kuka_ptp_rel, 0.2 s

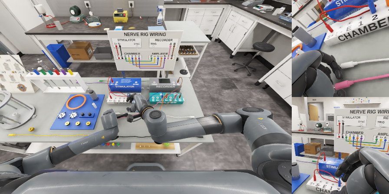R joints 46 46 -87 132 -19 -66 128, 426 90 213, 25 62 -74, 96 -5 28, 27, tips 17 25 123, 26 69 124, 6 69 124, -13 41 66. L joints 7 52 -56 117 -4 -80 100, 442 225 -1, -1 0 -100, -84 -54 1, 9, tips 17 -28 108, 25 -64 109, 6 -44 75, -13 -40 67. Torso joints 716. Base. Head 0 52. Camera 125 0 663, 62 0 -79, 0 -100 0

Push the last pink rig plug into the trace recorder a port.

R: PTP_REL {A1 0.28, A2 0.03, A3 0.24, A4 0.18, A5 0.57, A6 -0.11, A7 -0.19}
R: GRIP(27.2)
L: PTP_REL {A1 0.23, A2 0.14, A3 0.40, A4 0.51, A5 0.58, A6 -0.47, A7 -0.42}
L: GRIP(8.4)
L: SET_thumb({thumb_x 0.0, thumb_y -1.1, thumb_z -0.4})
SET_torso({t1 -2.3})
